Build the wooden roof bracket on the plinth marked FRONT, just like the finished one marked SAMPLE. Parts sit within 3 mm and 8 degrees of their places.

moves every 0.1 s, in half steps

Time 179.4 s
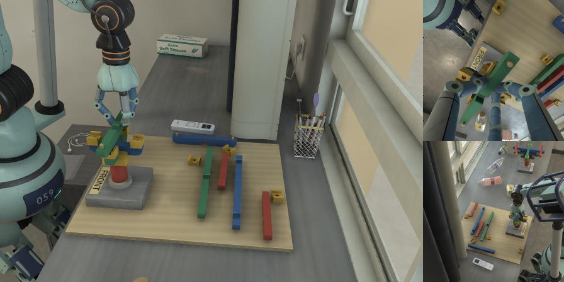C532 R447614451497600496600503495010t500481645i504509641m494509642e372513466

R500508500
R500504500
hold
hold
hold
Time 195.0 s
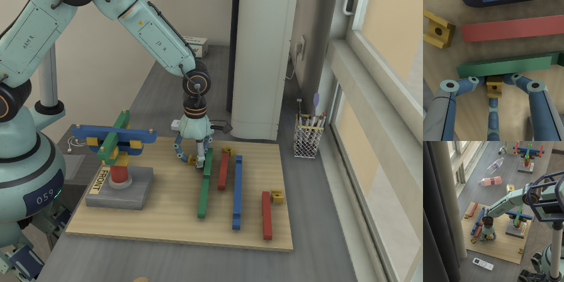C532 R491658475500600500434500425038t500473647i523513646m476514647e429535468

hold
Rt500506500i496498501m505497500
Rt500506500i496498500m505497500
Rt500501500i500499500
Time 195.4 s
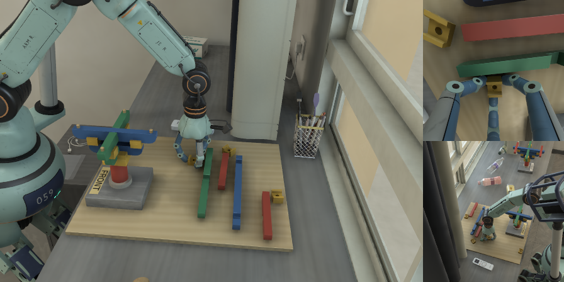C532 R491658475499600500434500425031t500479648i521512647m477513648e428535468

Ri500500499m507496499
Rt500499499
hold
Rm507496499
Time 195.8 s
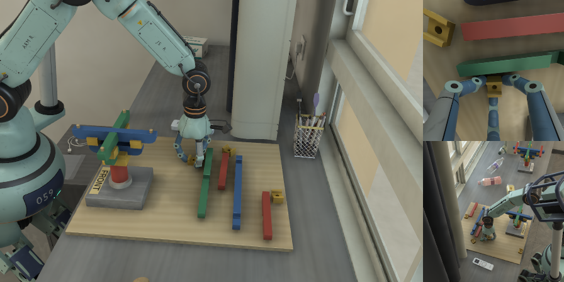C532 R491658475499600500434500425032t500478647i521513647m478512648e428535468

hold
hold
Rm508496498
R504504499m508495498
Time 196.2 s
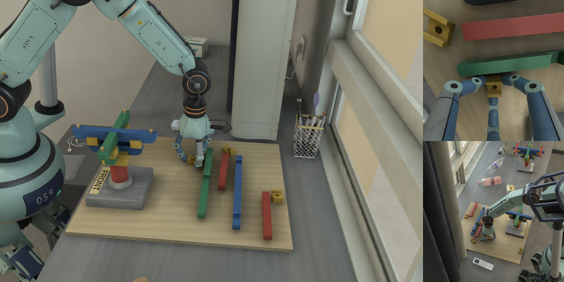C532 R491658475499600501434500425031t500478647i521513647m479512648e428535468

hold
Rm507496499
hold
Rm506497499
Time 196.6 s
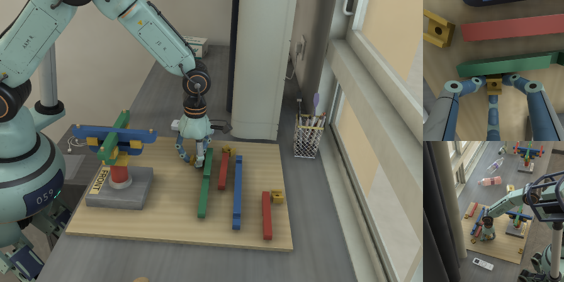C532 R491658475499600500434500425028t500478647i521513647m483509648e429535468

Rm507496499
Rm507496499
Rm508496499
Rm509495498
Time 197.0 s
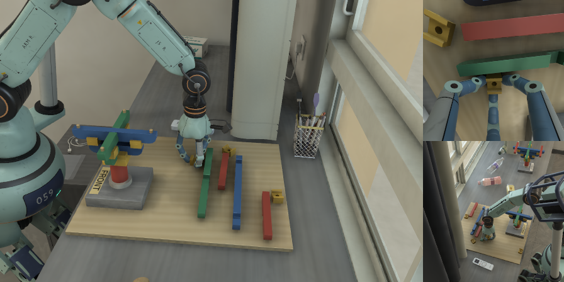C532 R491658475499600500434500425027t500478647i521513646m484509649e428535468

Rm509495498
Rm510495498
Rm510494497
Rt500504499i496498499m510495495
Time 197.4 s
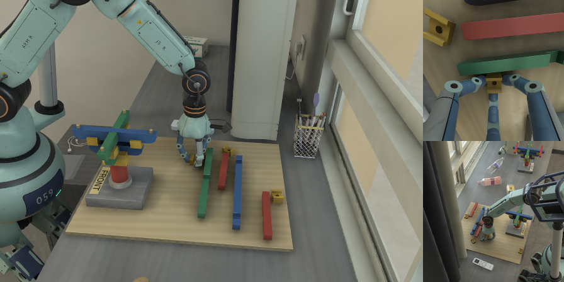C532 R490657475499600501434500425026t500478647i521513646m486508650e428535468

R504504499
R502490500t500504499i496497499m506497497
R498468500t500504499i496496499m501499500
R492446499i496495498
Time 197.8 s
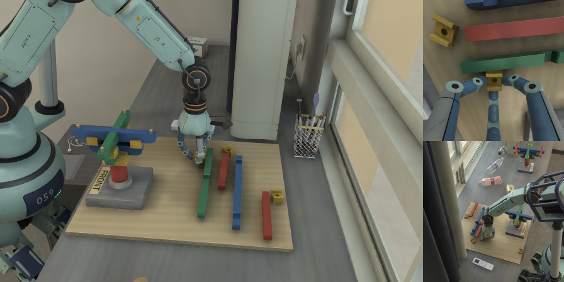C532 R491654475500600500434500425020t500480647i520512647m492505647e427534468

R486428498i497496498m501499499
R471420494500498500500
R457420490500496500500
R447422489500496502500
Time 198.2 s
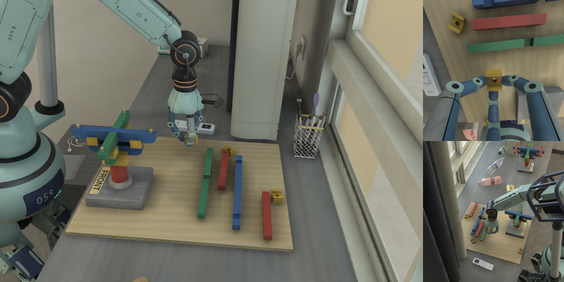C532 R484637473501600500436501424020t500479647i520512646m492505647e414525467

R443424488500496502500
R441428486500496502500
R439430486500496502500
R437432485499496504500
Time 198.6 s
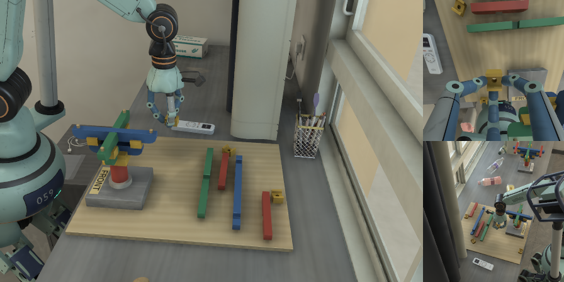C532 R471621470500600500438500422020t500479647i520512646m492505647e396517465

R435432485499494504500
R435438485
R433442485502496502500
R433452485502496502500
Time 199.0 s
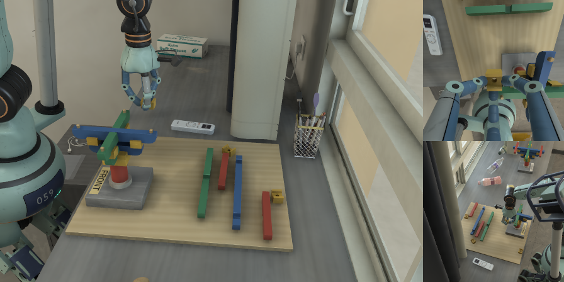C532 R456607467500600501441500420020t500479647i520512646m492505647e378513464

R437468485499494504500
R449486489
R465502491500498502500
R478514495
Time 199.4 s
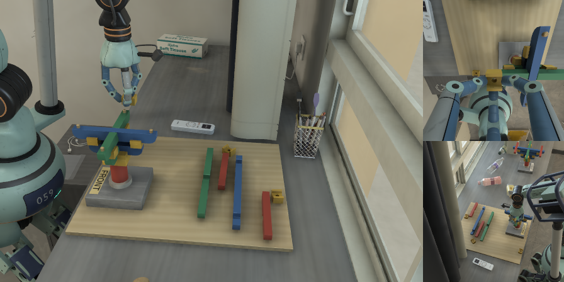C532 R446605465499600500443500418020t500479647i520512646m492505647e366513465

R488516496
R496512499
R500508500
hold
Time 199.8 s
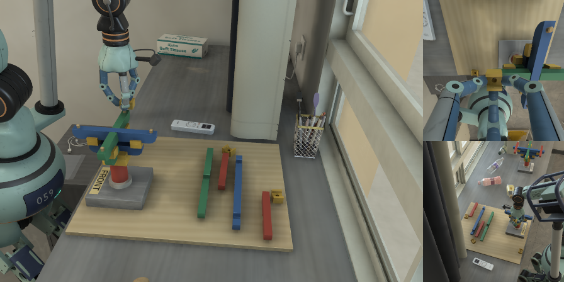C532 R445608465498600500443499418020t500479647i520512646m492505647e365513465

hold
hold
R494504499500502498500
R490508501501502494500
R488510500501504492500
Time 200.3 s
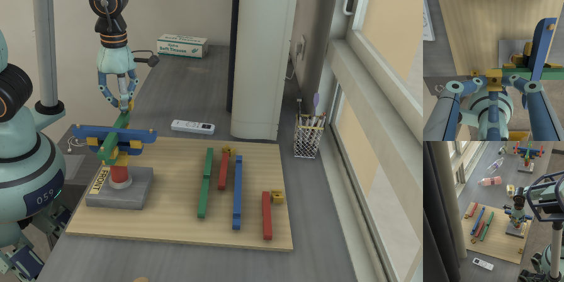C532 R444609465500600501442500419020t500479647i520512646m492505647e364513465

R490510501501504494500
R494510499
R500512500
R500510500
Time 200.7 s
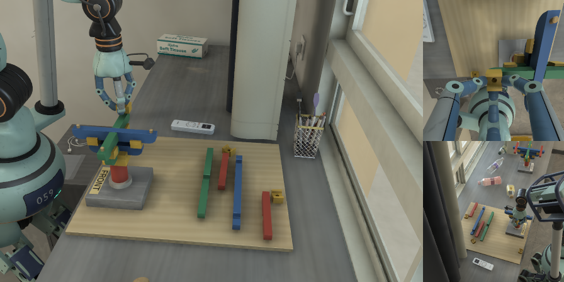C532 R443611465502600501441502420020t500479647i520512646m492505647e362513465

R500506500
hold
R500502500
hold
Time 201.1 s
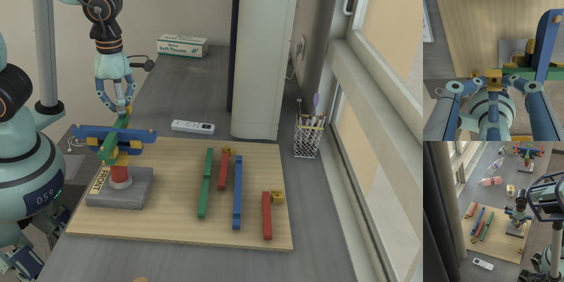C532 R443612465503600501441502420020t500479647i520512646m492505647e362513465

hold
Rt500502499i498497499
Rt500501500i499499500m501500500
Rt500499500i501501500m499501500
Rt500497500i503502500m497502500
Rt500495500i505503500m495503500
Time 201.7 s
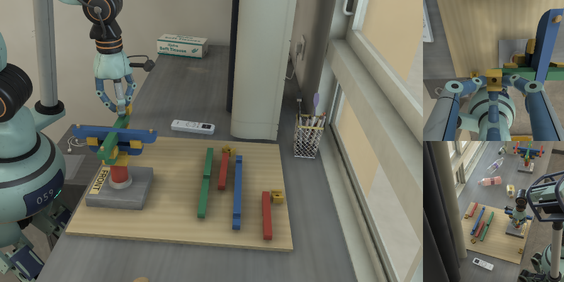C532 R443612465502600501441502420022t500478647i521513646m491505647e362513465

Rt500492499i509504500m485508500
Rt500496500i510505501
Ri509504501m490506500
Rt500501500i507504501
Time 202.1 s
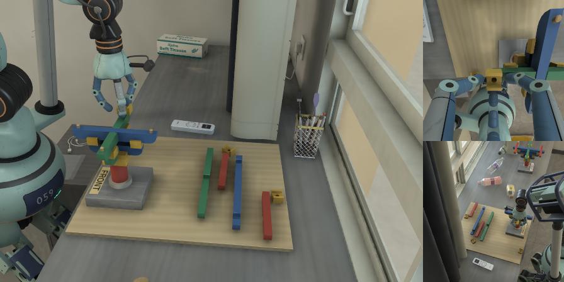C532 R443612465502600501441502420042t500472647i528516646m478513646e362513465

Ri506503501
R500500500
R500498500
R500494500i502501501
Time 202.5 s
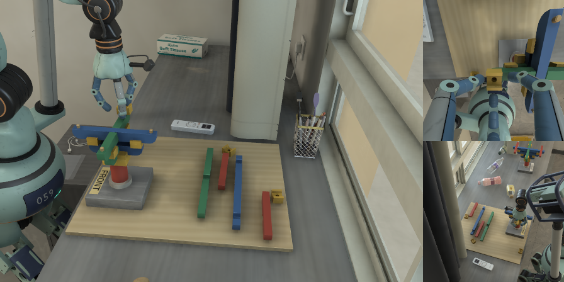C532 R443611465502600501441502420046t500473647i533519647m476514647e362513465

R500474500i499499500
R502454500i493496500
R510446503500490500500i491495500
R519452507500480500500
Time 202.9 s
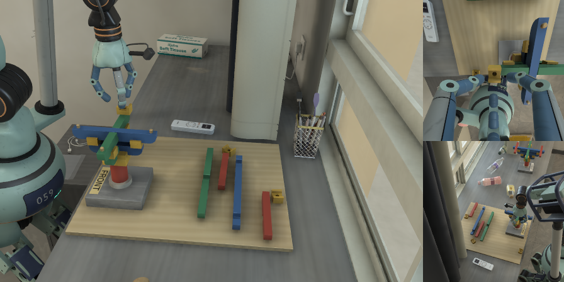C532 R444603465503600501443502418042t500473647i529516647m476514647e359513465

R529470510500472500500
R533490511500468500500
R535502511500466500500
R537508511500464500500
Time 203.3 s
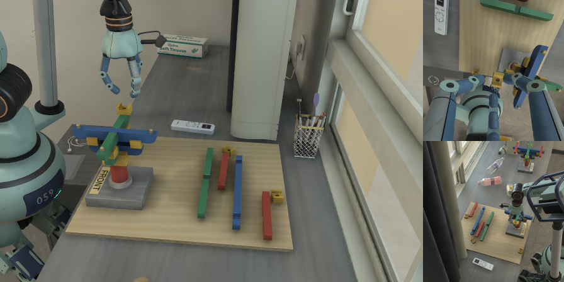C532 R451600467502600501463502407039t500473647i525514647m476514647e365513464

R537514511500464500500
R537516511500464500500i499500500
R535518513500464500500
R535518513500464498500
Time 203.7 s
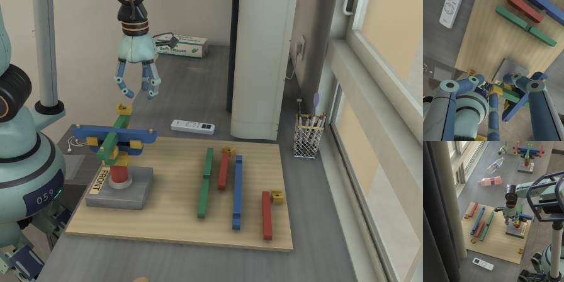C532 R458603470501600502490502401039t500473647i524514647m476514647e375513464

R537520511500464498500
R537520511500464500500
R537522511500464500500
R535522511500464498500
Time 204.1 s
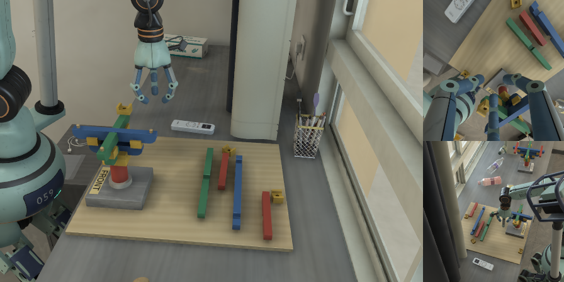C532 R466607472500600502518502402039t500473647i524514647m476514647e385514464

R535522513500464498500
R535524513498464500500
R537526511498464500500
R537526511500464498500
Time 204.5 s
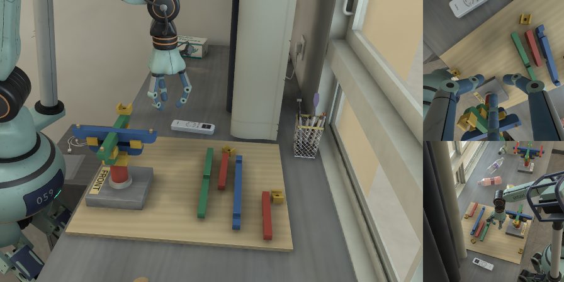C532 R474613475500600501544501410039t500473647i524514647m476514647e394517465

R535524511500464498500
R535524513500464500500
R537526513500464500500
R537528511500464498500
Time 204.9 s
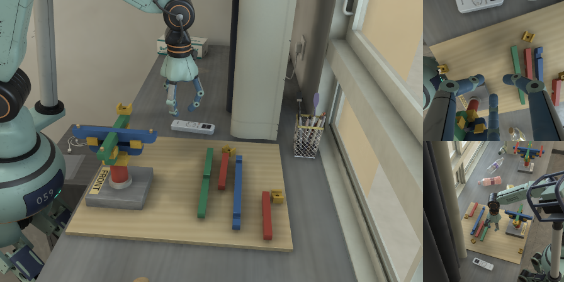C532 R482618478499600502566502425039t500473647i524514647m476514647e403520467

R535528511498464498500
R535528511498464500500
R537528513500466500500
R537528513500464498500
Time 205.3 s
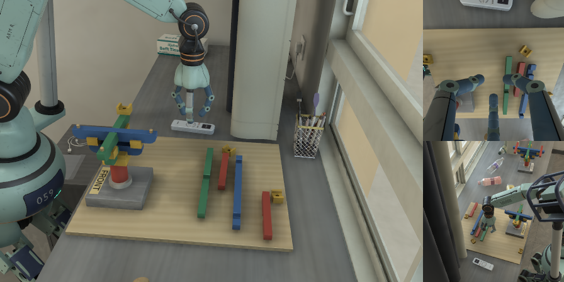C532 R490624480499600501584501445039t500473647i524514647m476514647e412524468

R537528513500464498500
R537528511500464498500
R537530511500464498500
R535530513500464498500
